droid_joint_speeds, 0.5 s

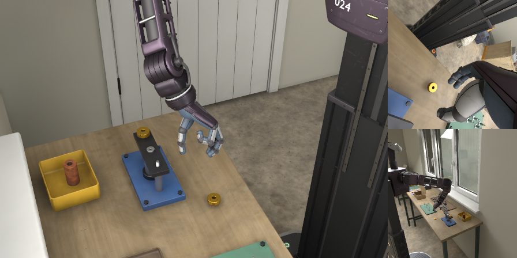R joints 77 58 -126 107 -72 35 52, 340 -185 135, 37 19 -91, -81 55 -21, 46, tips 13 10 104, 20 68 105, 5 68 105, -9 34 55, -18 33 50. Torso joints 872. Base. Camera 929 442 939, -51 -55 -65, -73 68 0

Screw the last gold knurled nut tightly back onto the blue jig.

[-0.01, -0.55, 0.04, -0.04, -0.62, 0.77, -0.50, 0.43, 0.000, 0.000, 0.000, 0.000, 0.000, 0.000, 0.000, 0.000, 0.000, 0.000, 0.000, 0.000, 0.000, 0.000, 0.000, 0.000, 0.000, 0.000, 0.000]
